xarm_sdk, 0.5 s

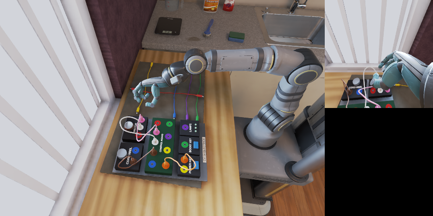R 570 126 1131, 27 61 -75, 92 -39 2, 10, tips 14 23 91, 14 56 92, 5 37 62. Base. Camera 448 507 1623, 9 -61 -79, -99 -14 -1
arm.set_servo_cartesian([569.8, 125.9, 1130.9, 178.4, -41.7, 68.0])
arm.set_gripper_position(110)
arm.move_thumb(14.4, 23.2, 90.6)
arm.move_index(14.4, 55.9, 91.5)
arm.move_middle(5.4, 36.6, 62.2)
base.move(0.0, 0.0, 0.0)

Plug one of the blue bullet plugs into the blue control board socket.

arm.set_servo_cartesian([526.7, 33.7, 1099.3, 179.2, -40.0, 86.7])
arm.set_gripper_position(105)
arm.move_thumb(14.7, 23.5, 90.6)
arm.move_index(14.5, 56.1, 91.7)
arm.move_middle(5.4, 36.2, 63.0)
